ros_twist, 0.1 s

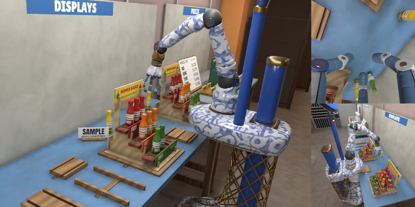R 475 96 252, 16 1 -99, 99 2 16, 41, tips 0 -29 147, 25 14 147, -25 14 147. Base. Camera -299 1527 715, 43 -84 -32, -87 -48 9

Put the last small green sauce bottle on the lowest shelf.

twist: {linear: {x: 0.178, y: -0.155, z: -0.060}, angular: {x: 0.01, y: 0.05, z: 0.00}}
gripper: {position: 0.043}
thumb: {thumb_x: 0.000, thumb_y: -0.009, thumb_z: 0.000}
index: {index_x: 0.007, index_y: 0.010, index_z: 0.000}
middle: {middle_x: 0.000, middle_y: 0.000, middle_z: 0.000}
cmd_vel: {linear: {x: 0.000, y: 0.000}, angular: {z: 0.00}}
